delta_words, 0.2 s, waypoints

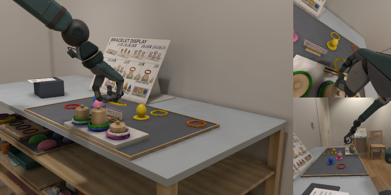R -116 243 948, -8 100 -4, 91 9 40, 0, tips 18 36 106, 19 53 108, 7 44 65. Base. Camera 1135, 0 23 97, 100 0 0

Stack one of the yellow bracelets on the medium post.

R left 50 up 10 away 8 tipnear 1 ccw 3 tipleft 2 open 1t500503499i501496497m500500500 B500500500
